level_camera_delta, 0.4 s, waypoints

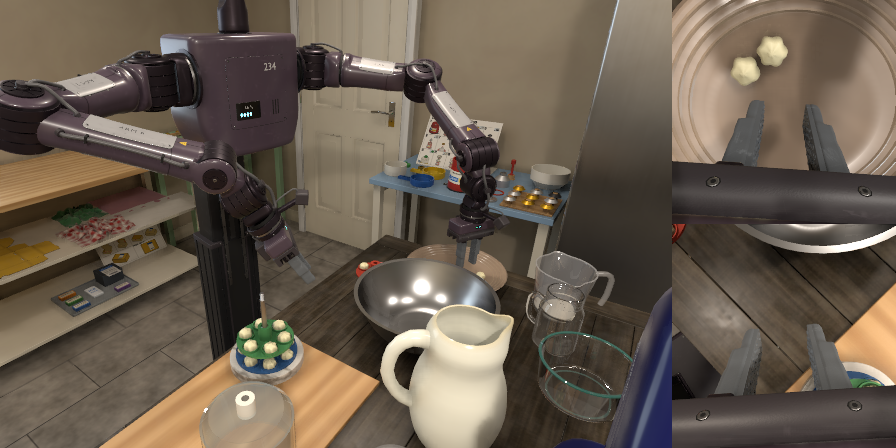R -61 464 755, 51 85 13, 24 0 -97, 35. L 337 563 970, 0 100 0, -91 0 -41, 30. Base. Camera 618, 0 43 90, 100 0 0

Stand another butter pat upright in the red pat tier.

R499500500500501500500 L538502500500491499500 B500500500
